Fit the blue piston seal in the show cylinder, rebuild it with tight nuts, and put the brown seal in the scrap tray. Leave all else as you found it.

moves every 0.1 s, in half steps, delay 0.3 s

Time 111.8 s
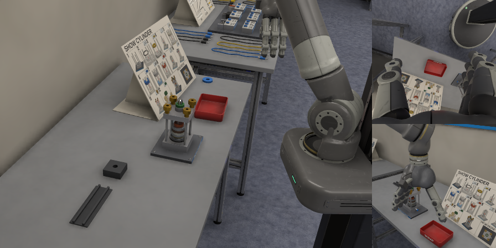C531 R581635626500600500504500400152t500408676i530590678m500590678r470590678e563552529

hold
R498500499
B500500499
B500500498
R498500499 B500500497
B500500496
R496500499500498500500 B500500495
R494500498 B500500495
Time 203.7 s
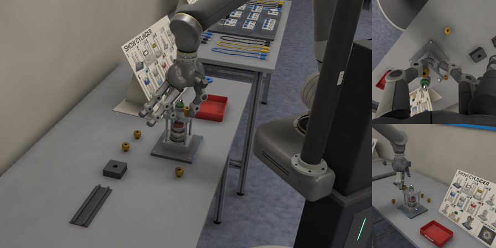C531 R508662539501600499412500452031t500470677i530625657m500524678r470623658e586537519

R513498530t500509498
R542500525t500507498
R544500507t500502500
R531500485t500499500
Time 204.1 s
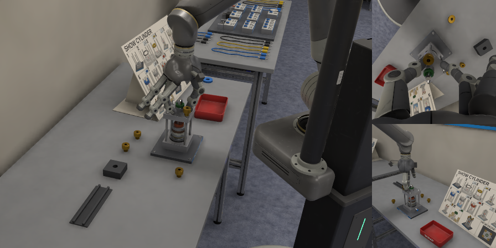C531 R506662548500600500413500451031t500471676i530625657m500526678r470623658e583538520

R523500470m500497499
R531500466m500493498
R537500479m500489497
R537502492m500487497
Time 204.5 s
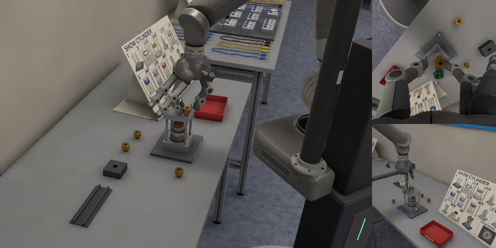C531 R513662545499600500413499451039t500472676i530625657m500535680r470623658e591537521

R523502500m500486497
Rm500489497
R500500500m500500501
Rm500504501
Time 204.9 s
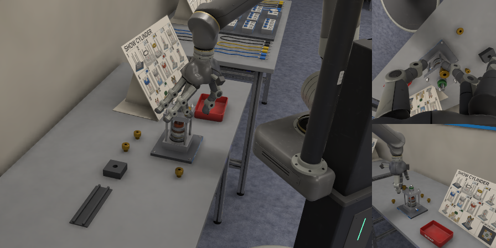C531 R519662544499600500413499451029t500472676i530625657m500524677r470623658e597536521

R493500495
R457500478
R424500463m500502500
R441500481
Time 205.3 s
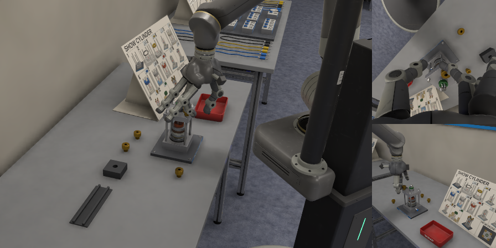C531 R519662543500600500413500451029t500472676i530625657m500524678r470623658e596536521

R479500512
R493498532
R487498538t500502500e484504497
R482500534t500504500
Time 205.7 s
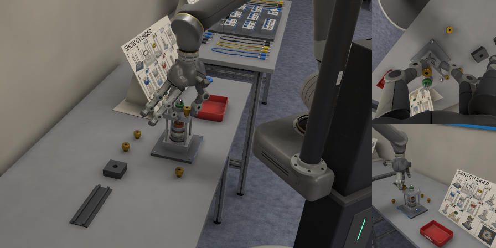C531 R508662539501600500413501451033t500470676i530625657m500526678r470623658e586537520

R488500528t500506499
R510498527t500507499
R529498519
R533498503t500501500
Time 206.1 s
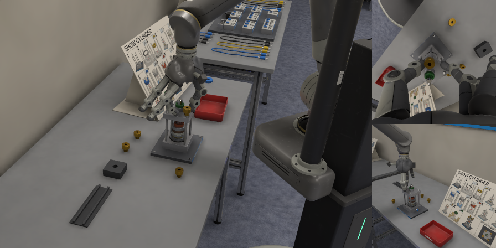C531 R506662546500600500413500451033t500470677i530625657m500526678r470623658e583538519

R525500488t500499500
R521502478m500499500
R522502474m500496500
R522500478m500492499
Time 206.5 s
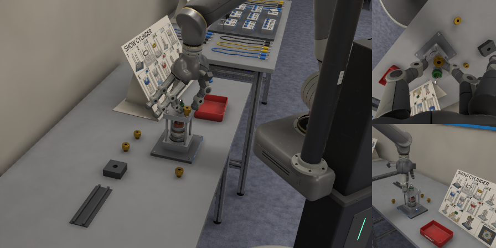C531 R511662547499600500413499451035t500473676i530625657m500531679r470623658e588537520

R519500483501502498500m500491499
R495500490501508498500m500490498
R472498496500522500500m500492498
R470498507500556500500m500494498
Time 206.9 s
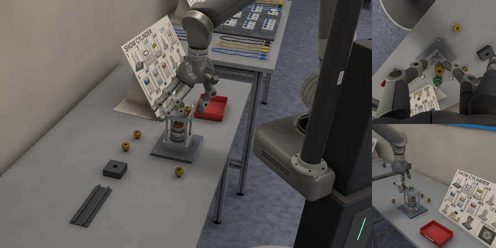C531 R515662543500600500413500452034t500472676i530625657m500529679r470623658e593536520

R482498515500588500500m500497499
R493496514499598502500m500501500
R498498506499596502500m500502501
R500500500500576500500t500505500m500501501r500501498
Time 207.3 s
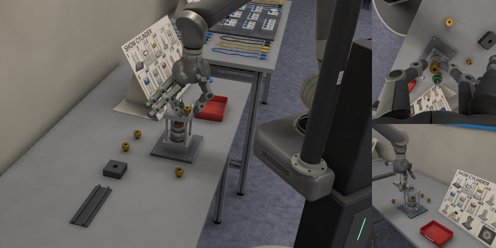C531 R510662544500600500400500491027t500472676i530625657m500522677r470623658e588537520

R500500500500538500500
Rt500505500
Rt500505500
Rt500502499i500499501m500495499r500504496
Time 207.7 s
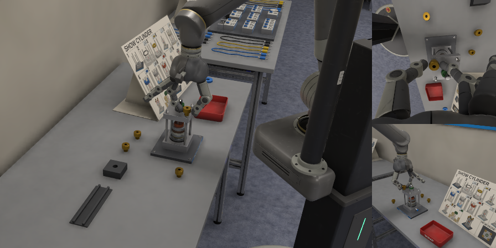C531 R509662544500600500410500544025t500475676i530625657m500524678r470621660e587537520

R500500500t500505498i500494505m500490497r500502498
Rt500508496i500493506m500486495r500498502
Rt500509496i500493506m500487495r500495504
Rt500507498i500492506m500491497r500494505
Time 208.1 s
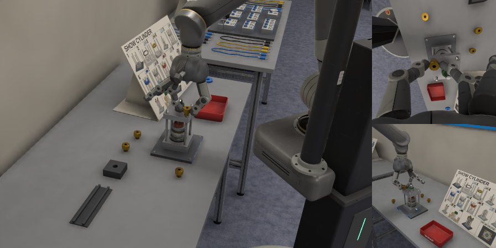C531 R509662544500600500410500543021t500477676i530622659m500521678r470618663e588537520

Rt500504499i500492506m500495499r500494504
Ri500492506r500497502
Ri500492505
Rm500494498r500504497
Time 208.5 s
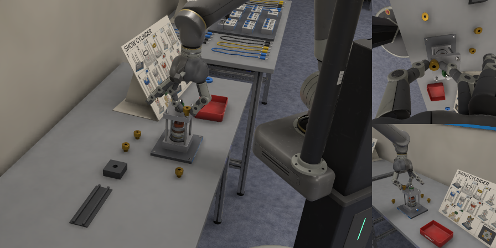C531 R509662544500600500410500543021t500477676i530613667m500521678r470609669e588537520

R500500500500482500500
R500500500500444500500i500496502
R500498500500416500500t500506499i500496502m500493498
R500498500500406500500t500507498i500494503m500491497r500503498
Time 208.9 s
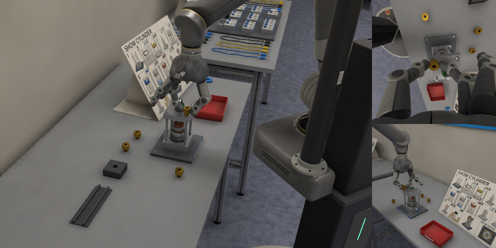C531 R509662544500600500408500538021t500477676i530606671m500521678r470608671e588537520

R500500500500406500500t500508497i500494503m500489496r500502499
R500500500500406500500t500508497i500494503m500488496r500501499
R500500500501406498500t500510496m500486495
R500500500501406498500t500509497i500497502
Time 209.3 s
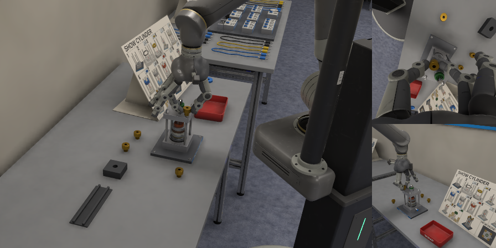C531 R509662544500600500404500471020t500478676i530600674m500521678r470608670e588537520

R500498500500406500500i500498501r500496502
R500498500500406500500r500495503
R500500500500410500500r500494503
R500500500500442500500i500499500r500495503
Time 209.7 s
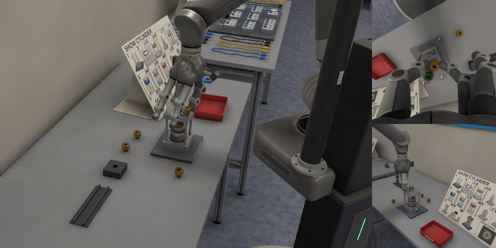C531 R509661544500600500456500410019t500478675i530596676m500521678r470606671e588537521

R500500500500480500500
Rr500496502
Rt500506498m500491497r500498501
R500498500t500503499i500502500m500494498
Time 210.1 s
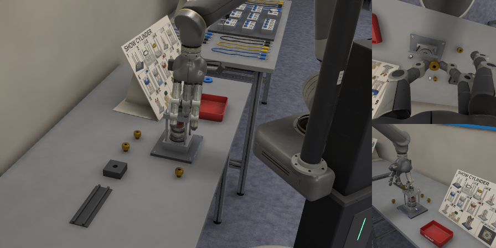C531 R509661545500600500491500400019t500478675i530594676m500521678r470601674e588537521

R502484501i500504498r500501499
R499468496i500505498r500502498
R489464471t500504499i500505497
R475472438
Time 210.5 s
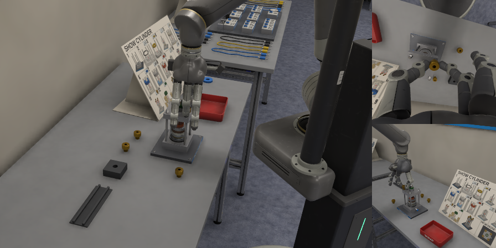C531 R509660545500600500490500400020t500478676i530596676m500521678r470599675e589537521

R461490406r500502499
R453510386e462506474
R452532382t500506498i500499501m500492497r500499501
R451554375t500507498i500497502m500490497r500496502
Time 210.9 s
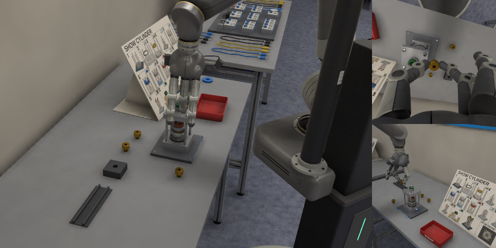C531 R504655532500600500490500401020t500477676i530601673m500521678r470601673e590537519

R458580396t500508497i500496502m500489496r500495503
R468600421t500508497i500496502m500487496r500495502
R478606448t500509497i500496502m500486495
R488604468
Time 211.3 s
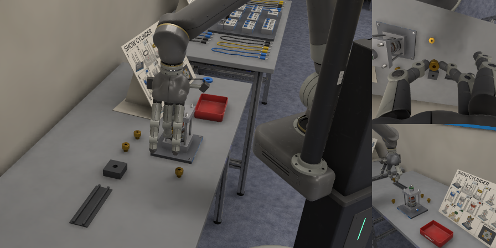C531 R494669505501600501490501401020t500478676i530598675m500521678r470598675e575540511

R496584488e448528480
R498556499r500499500
R502528501
hold
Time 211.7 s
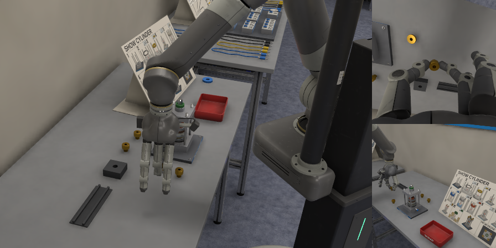C531 R491689499501600501490501401019t500478675i530595676m500521678r470595676e559548504

R501500503t500507498m500488496
Rt500504499i500499500m500493498r500500501
Rt500503499i500502499m500494498r500503499
Ri500505498r500505498
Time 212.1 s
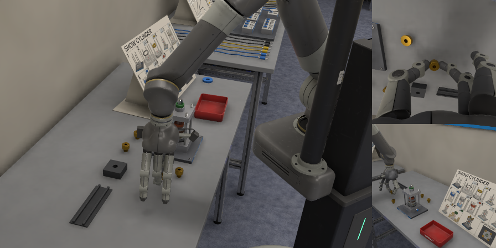C531 R491692499500600500490500401019t500478676i530595676m500521678r470594676e557549504

R500506500i500506497r500505497
R500522500i500505497r500505498
R500532500
R500530500
R500520500t500502499m500497499
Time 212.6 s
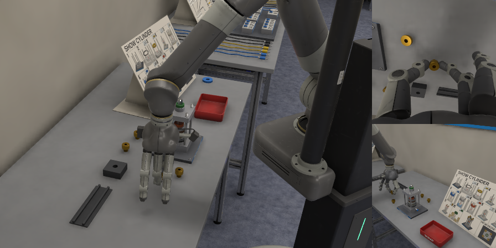C531 R491694499500600500490500400020t500477676i530600674m500521678r470600674e556550504

R502510501t500501500i500499501m500499500r500499500
Rt500499500m500501500
Rt500497500m500503500r500499500
Rt500496500m500504500
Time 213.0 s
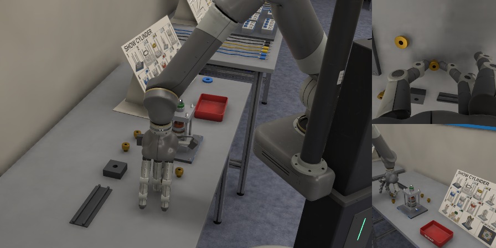C531 R491699499500600500490500401021t500477676i530601673m500521678r470602673e552552503

Rt500493500i500505497m500507500r500506497
Ri500515491m500505500r500514492
Ri500516490r500518488
Ri500515489r500515489
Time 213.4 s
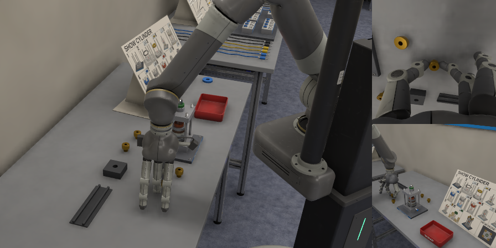C531 R491699499500600500490500401027t500474676i530600674m500525678r470600673e552552503

Ri500511491r500511492
Rr500507495
Ri500505496r500504497
hold
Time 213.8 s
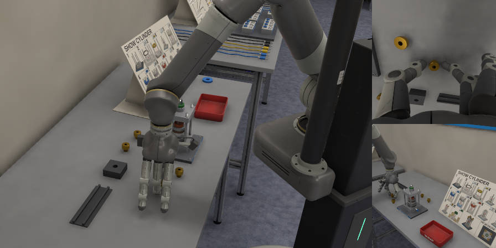C531 R491699499500600500490500401036t500469676i530619661m500529678r470621660e552552503

hold
R500472500
R500444500500502500500t500496500m500504500
R501424504500518500500t500487500m500512500
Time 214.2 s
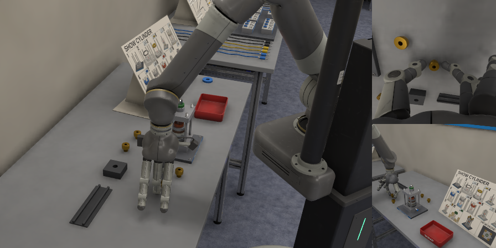C531 R491698499500600500490500401036t500469676i530624657m500529678r470624657e552552503

R501414509500536500500t500496500m500503500
R505408517500546500500t500491500m500509500
R508408526498554499500t500486500m500514500
R508416537498558499500t500478500m500522500
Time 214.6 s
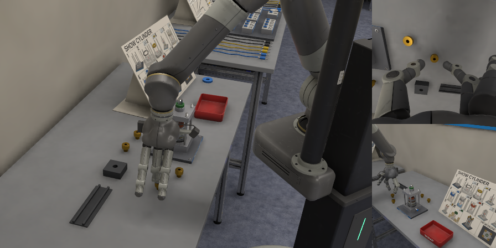C531 R491681500499600500472499404050t500462676i530624657m500536678r470624657e563546506

R509424548501560498500t500480500m500519500
R512434557501562498500
R515444567500564500500
R517454574500564500500m500502500
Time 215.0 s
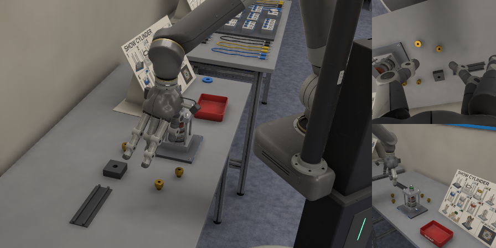C531 R493663509499600499433499426091t500442676i530624657m500557678r470624657e576540510

R519464579499562497500
R518474581499560497500
R519480585500560500500
R520486588502558501500
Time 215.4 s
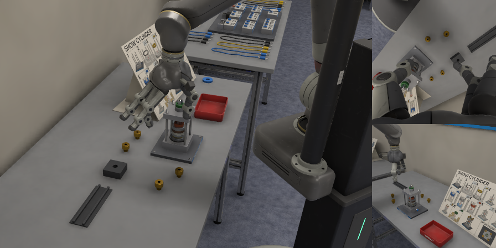C531 R497653525498600499406498466098t500439676i530624657m500559678r470624657e584538515

R521492592502556501500
R520508594500552500500
R519526585500546500500e479504499
R512558551502526501500
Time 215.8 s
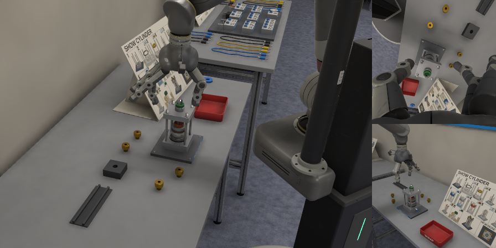C531 R501650543497600500400497505098t500438676i530624657m500559678r470624657e588537519

R504582514503508499500
R502574501
R501550498t500505500m500496500
R503524499501498503500t500506500
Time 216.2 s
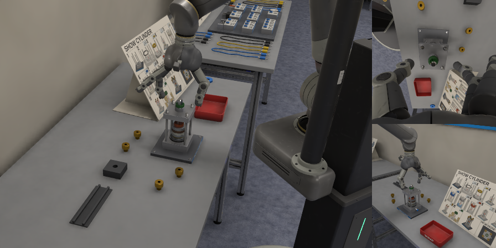C531 R504662555498600500404498528098t500438676i530624657m500560678r470624657e579539518

Rm500496500
Rt500502500m500495500
hold
R500500500t500501500m500495500
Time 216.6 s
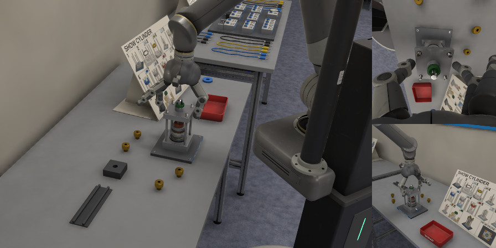C531 R504669555498600501404498527090t500443676i530624657m500556678r470624657e575540518

Rt500502500m500495500
Rm500495500
Rt500504500m500495500
Rt500504500m500501500
Rt500500499m500499500
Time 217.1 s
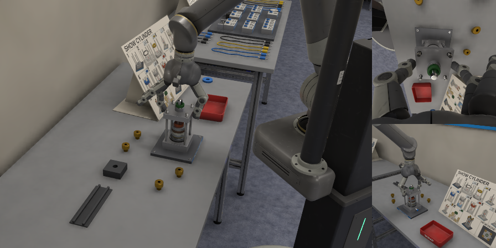C531 R504669554498600501404497527082t500445676i530624657m500550678r470624657e575540518

Rt500508499i500497503m500485498r500498501
Rt500518498i500493506m500469494r500495504
Rt500525496i500493506m500460490r500493506
Ri500492506r500492506
R500496500t500527496i500492506m500460490r500492506
R500480500i500492506r500492506
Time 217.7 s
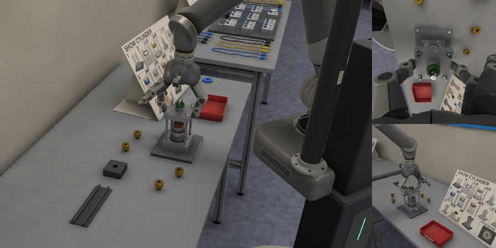C531 R504669554498600501404497527078t500446676i530619662m500547678r470620661e575540518

R500462500i500492505r500492505
R502450501i500492505r500492505
R500442500i500492505r500492505
R500432500i500492505r500492505
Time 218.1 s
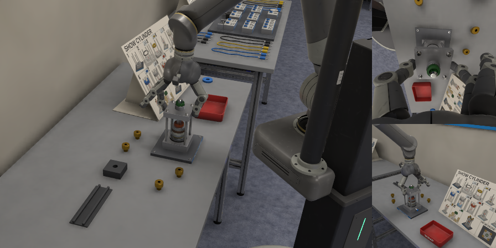C531 R504664554497600501404497527077t500447676i530608669m500547678r470608669e578539518

R491428501
R448442509
R398464519
R369490524e373542481
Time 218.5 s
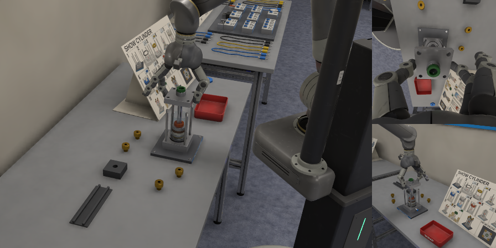C531 R503651555497600501404497527077t500447676i530601674m500547678r470601674e586537520

R367506523e367554487
R371518525
R371530525
R375546524
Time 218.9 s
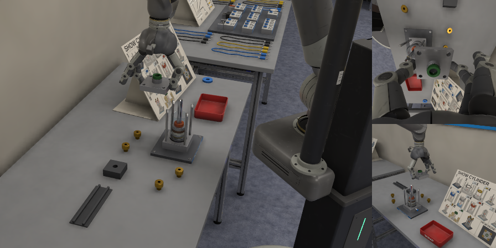C531 R477647559499600501404499527077t500447676i530599675m500547678r470599675e562546516

R382562522
R400582520
R418600518
R443606512e442576514
